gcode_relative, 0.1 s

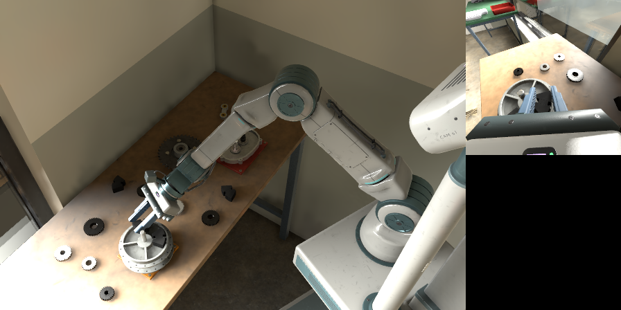R 443 539 95, 1 81 -59, 100 -2 0, 30. Camera -252 662 1150, 55 -34 -76, -52 -85 0

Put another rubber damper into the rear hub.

G91 G1 X0.3 Y0.0 Z-2.0 A0.0 B0.0 C0.0 S24.4
